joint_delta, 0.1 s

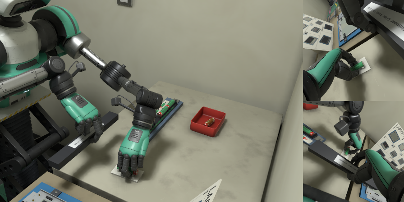R joints 101 51 -86 134 -123 87 -98, 444 -93 112, -1 0 -100, 100 1 -1, 30, tips 16 22 124, 24 67 125, 6 67 125, -10 43 55, -22 42 51. L joints 69 8 -50 68 70 -77 -41, 569 -68 21, -1 0 -100, -11 99 0, 14, tips 15 -30 125, 24 -59 126, 6 -59 125, -10 -40 65, -21 -39 59. Torso joints 194. Base. Camera 927 -680 651, -38 79 -48, 88 46 6

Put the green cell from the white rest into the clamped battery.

R501500501501501501500485t503529491i498486495m499487495r500500500l500500500 L513500506509504485513487t503472489i497513495m499512494r500500498l500500498 B500500500
